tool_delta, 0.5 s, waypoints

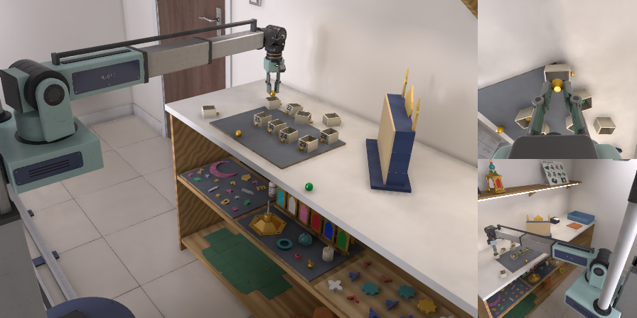R 146 713 1864, 1 100 0, 95 -1 32, 21. Base. Camera 801, 0 49 87, 100 -1 0

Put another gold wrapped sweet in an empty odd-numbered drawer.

R500500531500500500497 B500500500
